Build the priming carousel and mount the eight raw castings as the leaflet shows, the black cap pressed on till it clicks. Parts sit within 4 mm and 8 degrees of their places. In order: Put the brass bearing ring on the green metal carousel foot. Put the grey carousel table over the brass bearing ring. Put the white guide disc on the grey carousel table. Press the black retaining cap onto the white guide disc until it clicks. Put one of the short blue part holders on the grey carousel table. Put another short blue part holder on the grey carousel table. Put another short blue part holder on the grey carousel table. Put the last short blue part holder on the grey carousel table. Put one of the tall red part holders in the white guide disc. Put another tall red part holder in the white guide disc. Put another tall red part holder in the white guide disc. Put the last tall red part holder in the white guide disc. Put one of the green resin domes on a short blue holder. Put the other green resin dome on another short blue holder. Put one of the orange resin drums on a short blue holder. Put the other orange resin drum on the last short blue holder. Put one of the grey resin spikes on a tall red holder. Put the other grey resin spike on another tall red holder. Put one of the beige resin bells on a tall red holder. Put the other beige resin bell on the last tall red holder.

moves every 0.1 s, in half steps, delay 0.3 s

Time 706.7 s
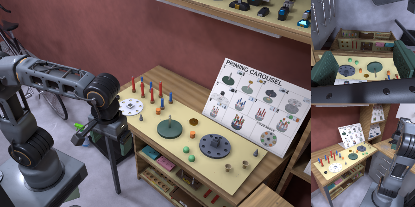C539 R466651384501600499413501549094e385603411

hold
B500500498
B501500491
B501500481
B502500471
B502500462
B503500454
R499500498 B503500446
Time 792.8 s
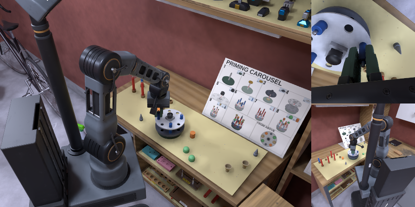C539 R500704476500600501400500503012e458604421

R500512500
R500512500
R500512497
R500510497
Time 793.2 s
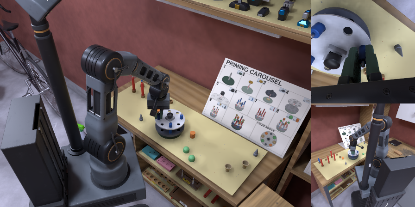C539 R500706476500600501400500503012e459604422

R500508497
R500504497499500498500
hold
R500500500
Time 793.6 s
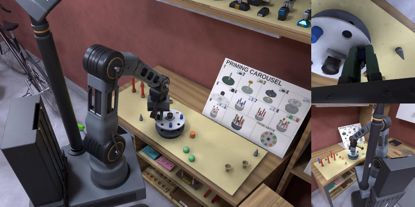C539 R500708476500600501400500503012e460605424

hold
R500500500500500500511
R500500500
hold
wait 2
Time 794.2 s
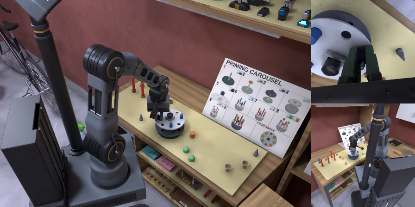C539 R500709476501600501400501503012e460605424

hold
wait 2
R500484500
R500464503
R499442508
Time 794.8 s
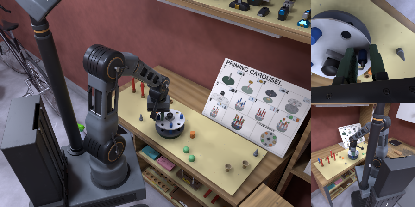C539 R500709476501600501400501503023e460605424

R495432519500500500509
R487438553
R480454583
R475480602
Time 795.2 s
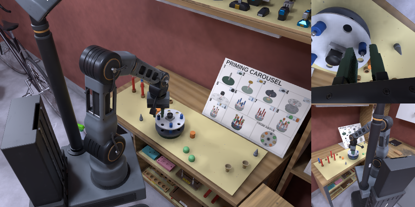C539 R500702477501600501400501503023e458604421

R474498608
R472508609
R474512611
R472512609
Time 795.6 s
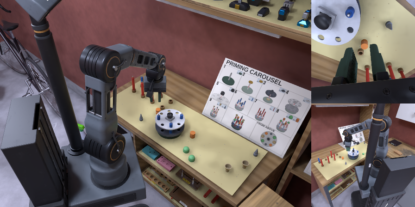C539 R496692492501600501400501503030e459605425

R472512609
R472512609
R474512611
R474512611
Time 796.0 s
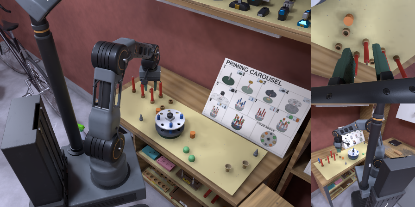C539 R490694515501600500400501503032e462610442

R474514611500500500500
R472516609
R474518605
R481528587
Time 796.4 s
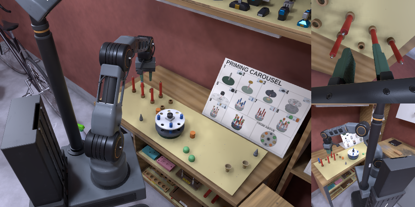C539 R484696538500600500400500503032e464620459

R486538564501500502500
R492540536
R498532517
R501518504
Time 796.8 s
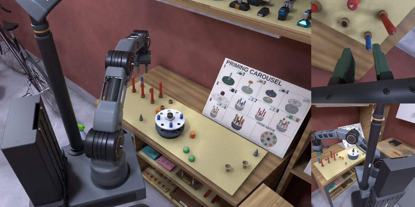C539 R478699559501600500400501503032e463638476

hold
R500500500
hold
R500502500
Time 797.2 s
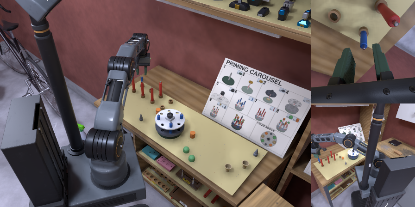C539 R477706564500600500400500503032e463646481

R500508500
R500518500
R500526500
R500532500
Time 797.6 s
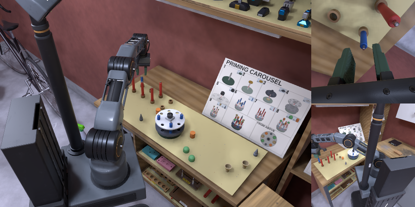C539 R477706564500600500400500503032e463645481

R499532498
R499528498
R500518500
R500510500
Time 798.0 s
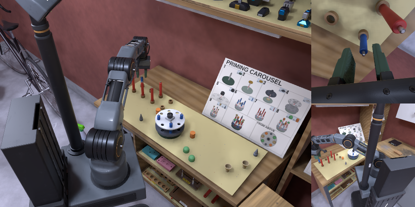C539 R477711564500600500400500503032e463647482

R500504500
R500502500
R500500500500500500468
hold
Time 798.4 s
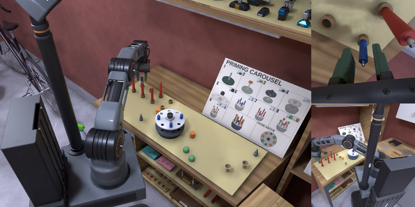C539 R477715564500600500400500503032e463648482

hold
hold
hold
hold
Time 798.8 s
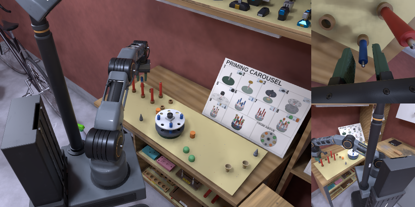C539 R477716564500600500400500503027e463648482

hold
hold
R500488500
R500472500
R500450500
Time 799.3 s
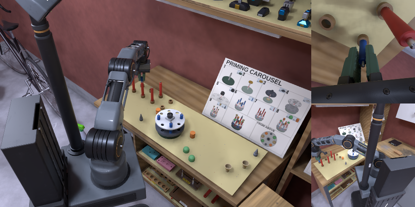C539 R477716564500600500400500503012e463648482

R502434499
R506418491
R510408477
R521418451
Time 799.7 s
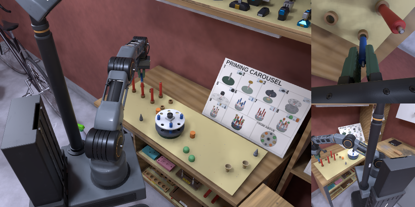C539 R477708564500600500400500503012e463646482

R533440427
R542462413
R544474406
R544484403
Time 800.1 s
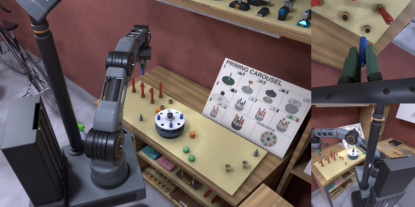C539 R480691557500600500400500503012e464637476

R544486403
R544488403
R544488403
R546488402
